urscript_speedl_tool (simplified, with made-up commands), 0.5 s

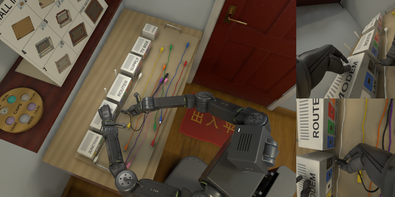R -98 1346 520, -88 40 -27, 24 85 47, 3, tips 14 29 104, 14 50 106, 5 38 53, -9 36 47, -18 35 43. L -195 1288 511, -14 88 46, 26 48 -84, 0, tips 13 -31 104, 13 -51 106, 5 -37 63, -8 -34 55, -18 -33 50. Base. Camera 1397, 3 91 41, 100 -3 0

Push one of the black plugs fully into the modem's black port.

right: speedl(in_tool([0.003, 0.000, 0.009, 0.03, -0.02, -0.02]), a=5)
right: rq_move(255)
right: set_thumb([0.000, 0.000, 0.000])
right: set_index([0.000, 0.000, 0.000])
right: set_middle([0.000, 0.000, 0.000])
right: set_ring([0.000, 0.000, 0.000])
right: set_little([0.000, 0.000, 0.000])
left: speedl(in_tool([0.000, 0.000, 0.000, 0.00, 0.00, 0.00]), a=5)
left: rq_move(162)
left: set_thumb([0.000, 0.004, 0.000])
left: set_index([0.000, 0.000, 0.000])
left: set_middle([0.000, 0.000, 0.000])
left: set_ring([0.000, 0.000, 0.000])
left: set_little([0.000, 0.000, 0.000])
set_base([0.000, 0.000, 0.000])
